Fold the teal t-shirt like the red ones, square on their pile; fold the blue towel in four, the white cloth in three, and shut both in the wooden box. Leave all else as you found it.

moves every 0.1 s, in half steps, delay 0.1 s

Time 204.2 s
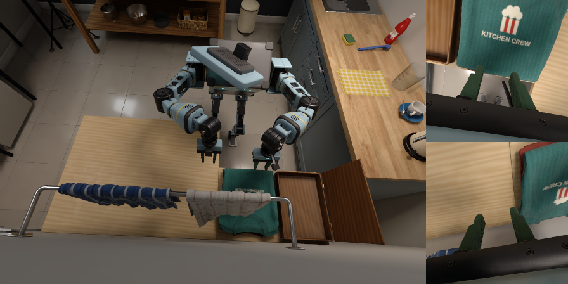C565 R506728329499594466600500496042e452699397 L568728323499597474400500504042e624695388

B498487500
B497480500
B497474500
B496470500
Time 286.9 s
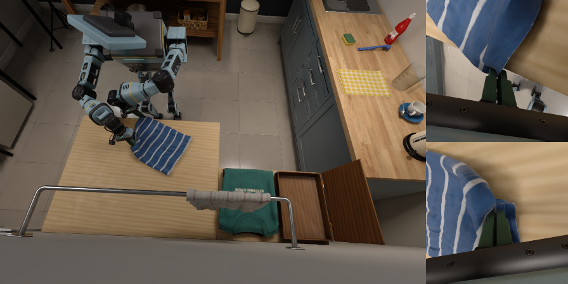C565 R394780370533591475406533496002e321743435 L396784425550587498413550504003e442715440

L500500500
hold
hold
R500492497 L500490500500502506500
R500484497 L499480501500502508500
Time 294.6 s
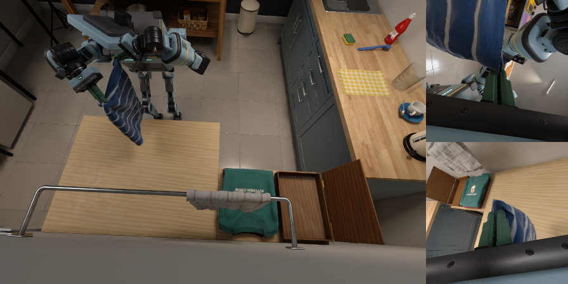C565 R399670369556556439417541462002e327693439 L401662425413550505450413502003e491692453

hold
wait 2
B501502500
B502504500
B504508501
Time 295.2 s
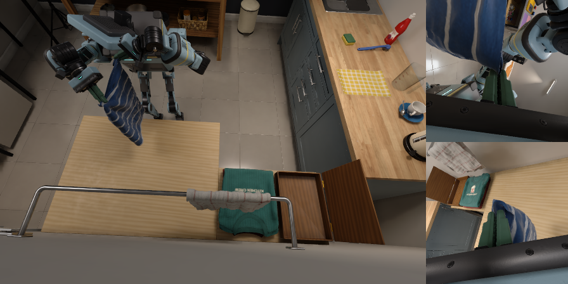C565 R399670369556556439417541462002e327693439 L401662425413550505450413502003e492692453

B505512501
B507516501
B508519501
B510521502
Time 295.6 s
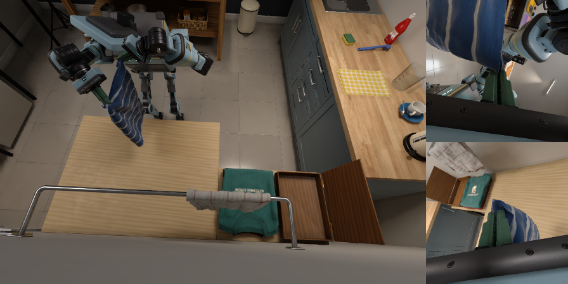C565 R403670368556556439417541462002e332693437 L405662424413550505450413502003e497692451

B511524502
B512527502
B513530502
B514532502
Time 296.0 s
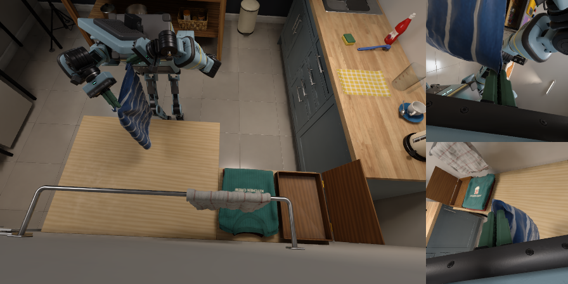C565 R415670363556556439417541461002e343693432 L417662419413550504450413502003e507692448

B515534502
B516536503
B517537503
B518538503
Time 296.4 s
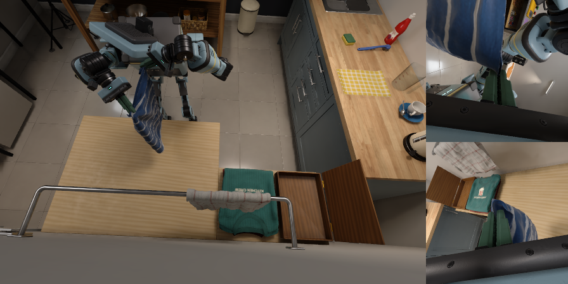C565 R431670357557556440418541461002e359693426 L433662413413550504450413502003e523692443

B518539503
B518539503
B518540503
B517539503
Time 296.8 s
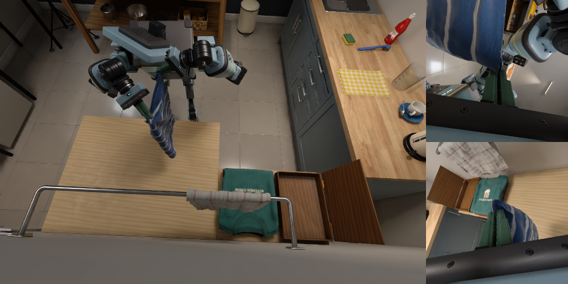C565 R448670352557556440418541460002e377693419 L449662408413550503450413501003e541692437

B517539503
B517537502
B517537502
B515535503
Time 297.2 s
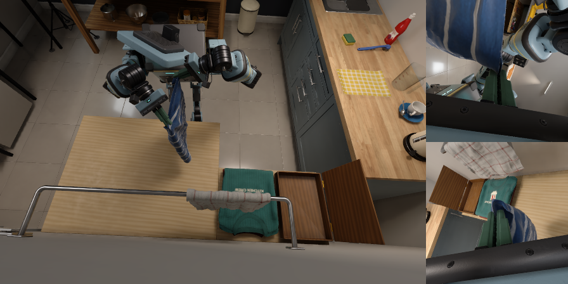C565 R469670345558556441418541459002e395693412 L470662401413550502450413501003e559692432

B514533503
B514531502
B513529502
B512526502
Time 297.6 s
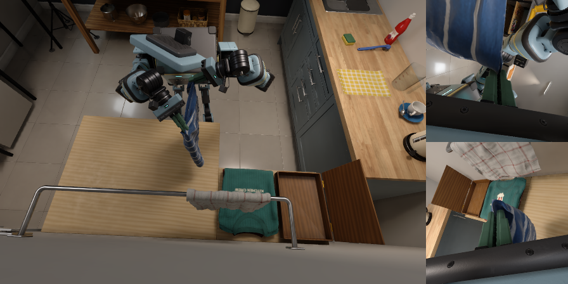C565 R485670339558556441419541459002e411693406 L485662396413550501450413501003e574692427

B511523502
B509520501
B508517501
B506514501
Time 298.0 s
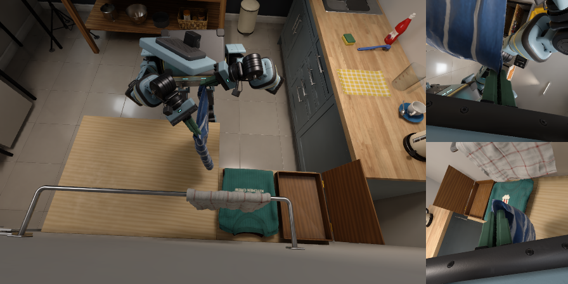C565 R497670335558556441419541458002e422693402 L497662391413550501450413500003e585692424

B505510501
B503507501
hold
B501503500
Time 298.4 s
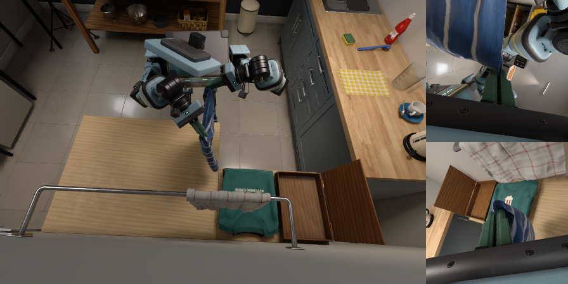C565 R502670334558556442419541458002e427693400 L502662390413550501450413500003e591692422

B502505501
B504510502
B506515504
B508520505
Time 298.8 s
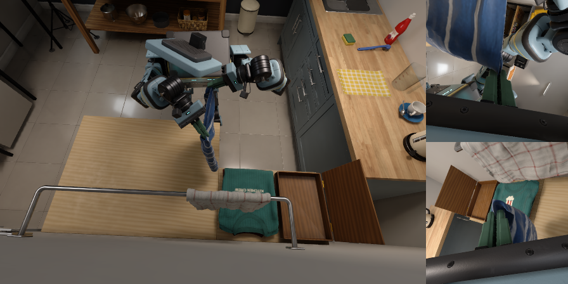C565 R504670333559556442419541458002e430693399 L504662389413550500450413500003e593692422

B510524506
B511528506
B512531507
B513533508
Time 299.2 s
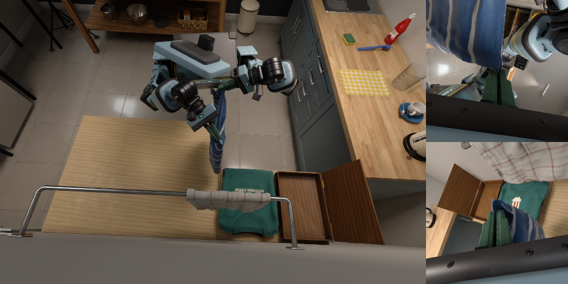C565 R518670330560556443420541456002e442693395 L516662386413550499450413499003e605692421

B514535509
B515537509
B515537509
B515537509
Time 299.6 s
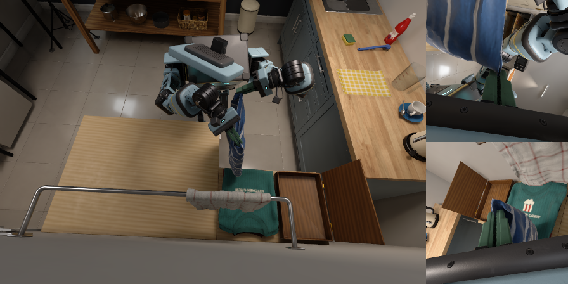C565 R538670327561556444421541454002e460693389 L535662383413550497450413498003e622692419

B514537509
B514536509
B513535509
B513532508
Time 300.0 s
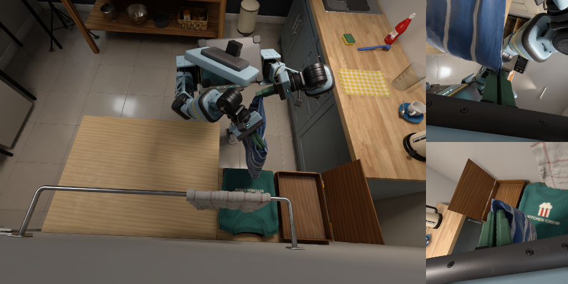C565 R559670323563556446422541452002e480693384 L555662379413550494450413497003e641692418

B512529507
B510525506
B508522505
B507518504
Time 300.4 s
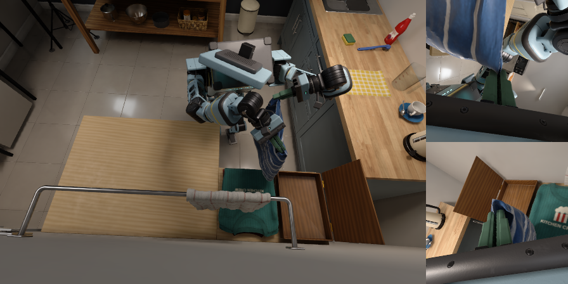C565 R576670321564556447423541451002e495693380 L571662377413550493451413495003e656692417

B506513503
B504508502
hold
hold
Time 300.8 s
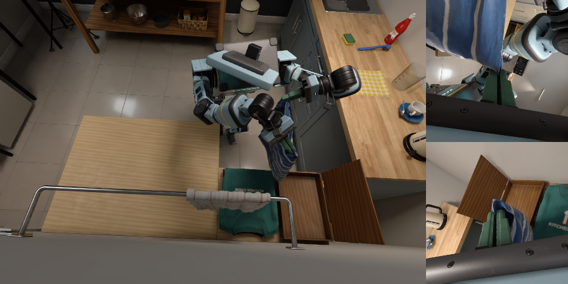C565 R585670320564556448424541450002e503693378 L579662376414550492451413495003e663692417

hold
hold
hold
R501500499
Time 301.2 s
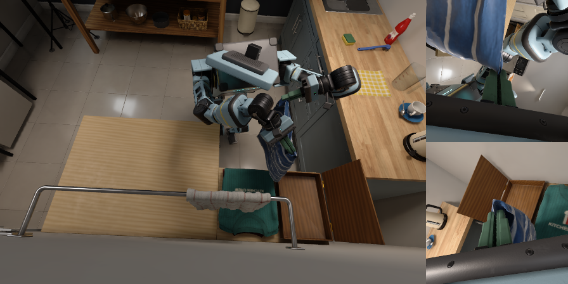C565 R584670320564556448424541450002e503693378 L578662376414550492451413495003e663692417

L500500500
hold
hold
hold
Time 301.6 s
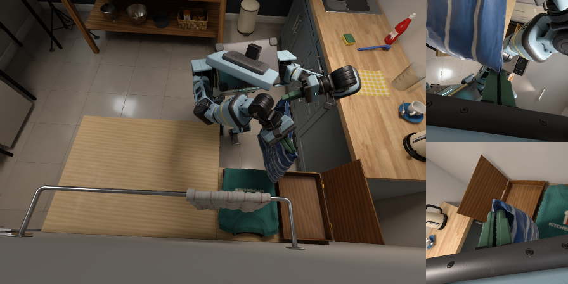C565 R584670320564556448424541450002e503693378 L578662376414550492451413495003e663692417

hold
hold
hold
hold
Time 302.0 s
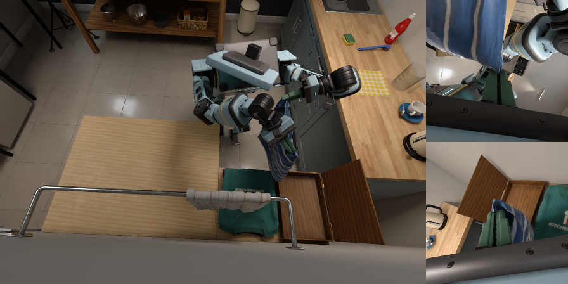C565 R584670320564556448424541450002e503693378 L578662376414550492451413495003e663692417

hold
R500500500
hold
hold
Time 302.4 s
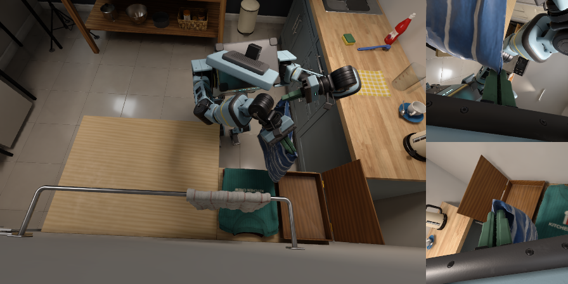C565 R584670320564556448424541450002e503693378 L578662376414550492450413495003e663692417

hold
B503502500
B510509500
B520517500
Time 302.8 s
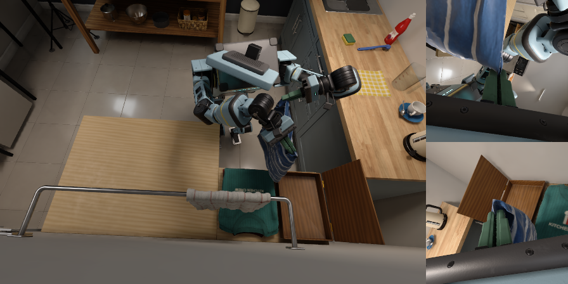C565 R584670320564556448424541450002e503693378 L578662376414550492450413495003e664692417

B528524500
B533529501
B535530501
B533528501
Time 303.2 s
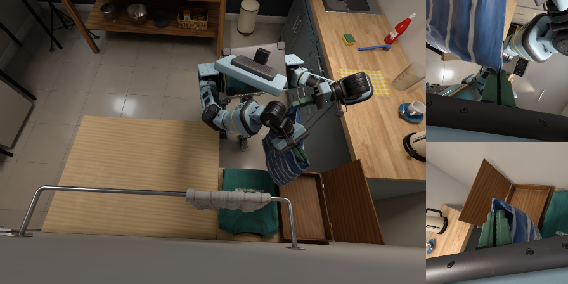C565 R596670311564556448424541450002e515693369 L590662366414550492450413495003e675692408

B527523500
B518516500
B509508500
B507505500
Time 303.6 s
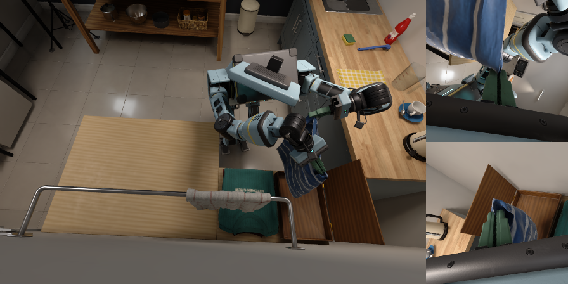C565 R609671301564557448424541450002e527693359 L603662356414550492451413495003e687692398

B516508500
B530516500
B543523500
B549527500
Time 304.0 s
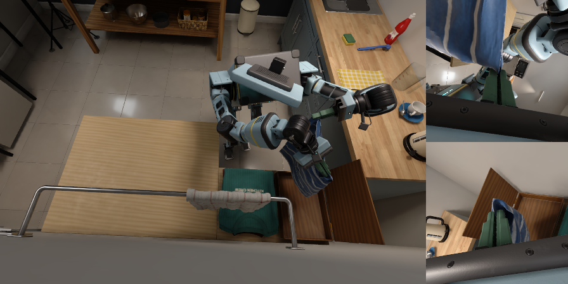C565 R613669297565556448424541449002e532693353 L606661352414550491450414495003e692692393

B549527500
B543523500
B532518500
B518510501
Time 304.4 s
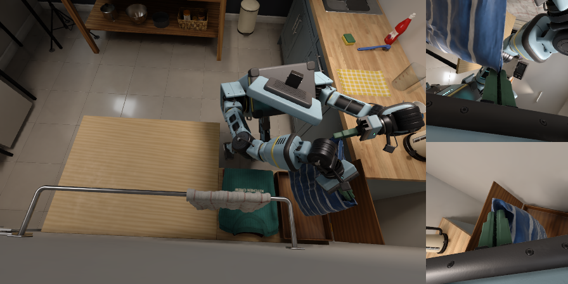C565 R629670277564556448424541450002e547693335 L623662332414550492451413495003e707692375

hold
hold
hold
hold
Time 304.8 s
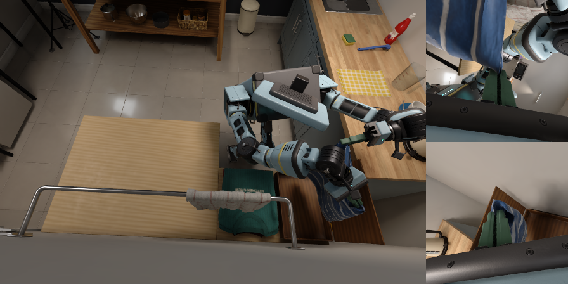C565 R633670273564556448424541449002e551693331 L626662329414550491451413495003e711692371

hold
hold
hold
hold
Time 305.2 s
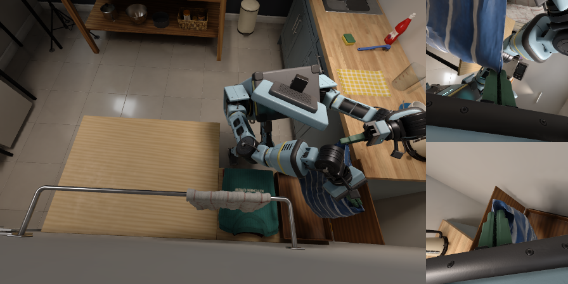C565 R632670273564556448424541450002e551693331 L626662329414550491451413495003e711692371

hold
hold
R500500500 L500500500
hold
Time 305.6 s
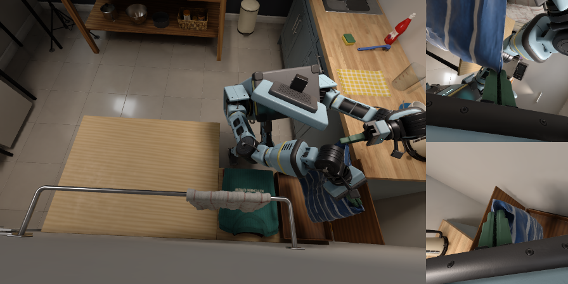C565 R632670273564556448424541450002e551693331 L626662329414550491451413495003e711692371

hold
hold
hold
hold
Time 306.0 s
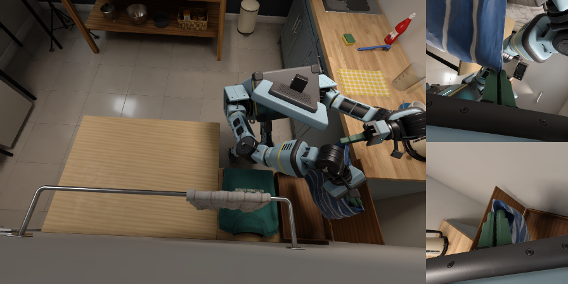C565 R632670274564556448424541450002e551693331 L626662329414550491451413495003e711692371

hold
hold
hold
hold
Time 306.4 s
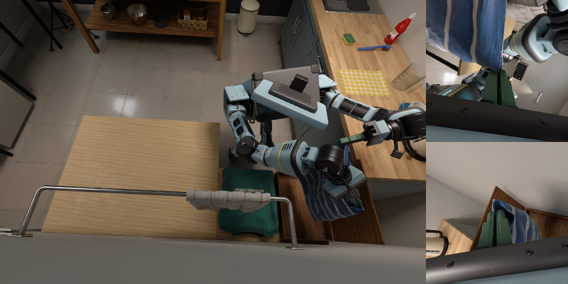C565 R632670274564556448424541450002e551693331 L626662329414550491451413495003e711692371

hold
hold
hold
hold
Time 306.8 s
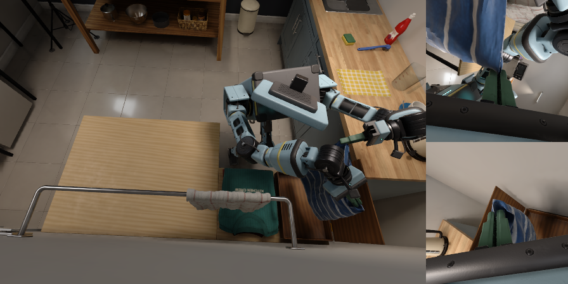C565 R632670274564556448424541450002e551693331 L626662329414550491451413495003e711692371

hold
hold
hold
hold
